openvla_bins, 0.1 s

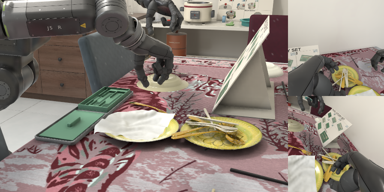R 20 -39 929, 4 84 54, 84 -32 44, 19, tips 15 30 124, 24 63 125, 6 64 125, -10 40 66, -22 39 60. L 54 -202 1155, -5 92 -39, -92 11 37, 54, tips 15 -13 124, 23 -81 125, 6 -81 125, -10 -40 66, -22 -39 59. Base. Camera 1197, -1 -95 -32

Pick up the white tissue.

127 129 126 129 128 127 45 128 126 129 128 131 129 128 129 129 128 128 128 128 128 129 126 136 127 138 137 128 145 128 128 128 128 128 128 128 128 128 128 128 128 128 128 128 128 128 128
